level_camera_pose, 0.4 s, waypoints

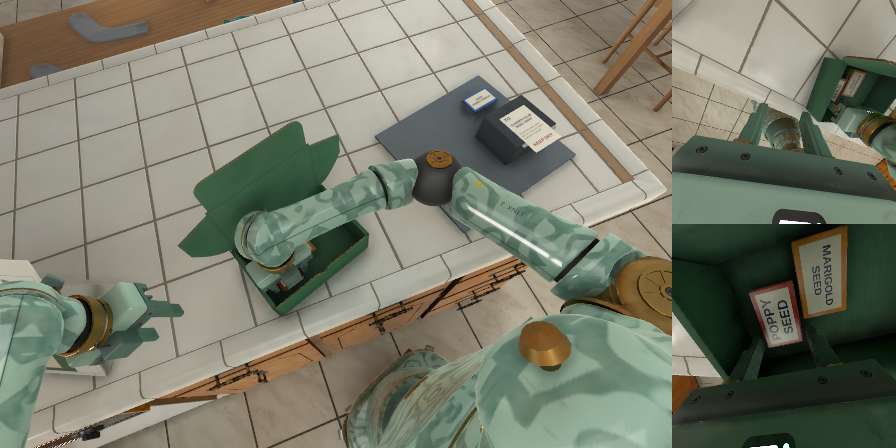R -134 692 205, -1 100 0, 79 1 61, 59. L -304 547 90, 20 97 17, 74 -26 62, 45. Base. Camera 1648, -5 91 42, 100 5 0
R467673301499600500579501561059 L424637272520597517574474562045 B500500500

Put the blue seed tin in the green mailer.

R477651310499600500586501551062
